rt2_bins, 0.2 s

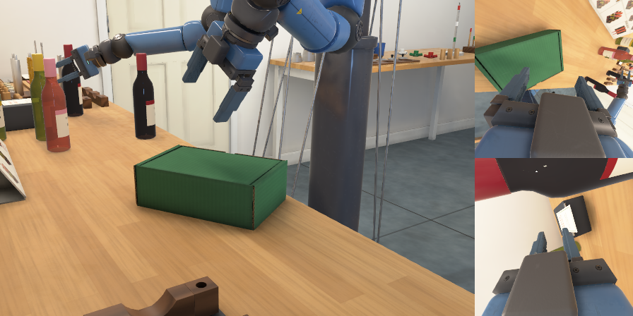R 536 -572 155, 86 -36 -37, -34 14 -93, 34. L 459 273 214, 22 -51 -83, 15 -82 55, 94. Base. Camera 860 1027 371, -50 -81 -30, -85 52 0

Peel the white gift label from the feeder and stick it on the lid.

0 136 127 106 128 128 126 162 128 128 128 128 128 128 0 128 128 128
